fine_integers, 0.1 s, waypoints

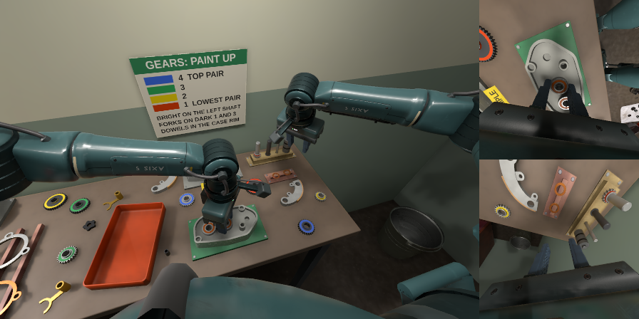R 510 -320 112, 21 -28 -94, 80 60 0, 37. L 361 -58 44, -1 0 -100, -84 55 1, 33. Base. Camera 108 -22 497, 70 -20 -69, -27 -96 0
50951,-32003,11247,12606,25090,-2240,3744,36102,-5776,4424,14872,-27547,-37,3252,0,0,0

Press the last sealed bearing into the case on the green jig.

50971,-31973,11282,12733,25015,-2264,3744,36105,-5779,3924,14871,-27550,-46,70,43,-33,-3
